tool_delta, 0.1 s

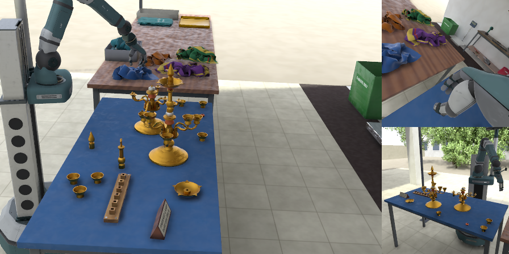R -279 695 2298, -24 96 10, 91 19 37, 34, tips 16 23 124, 21 71 125, 4 72 125. Base. Camera 931, 2 42 91, 100 -4 0

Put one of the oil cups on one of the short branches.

R465554505508517539493t499504500i500495500m500495500 B500500500
